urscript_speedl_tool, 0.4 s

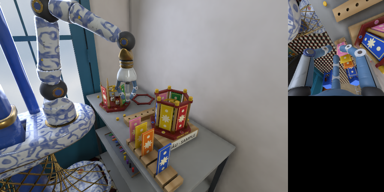R -75 310 588, -2 100 -1, 94 1 -35, 24, tips 0 -21 146, 17 10 147, -17 10 147. Base. Camera 542, 1 46 89, 100 -2 0

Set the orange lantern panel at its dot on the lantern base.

speedl(in_tool([-0.126, 0.182, 0.053, 0.00, 0.03, 0.71]), a=5)
rq_move(210)
set_thumb([0.000, 0.000, 0.000])
set_index([0.000, 0.000, 0.000])
set_middle([0.000, 0.000, 0.000])
set_base([0.000, 0.000, 0.000])
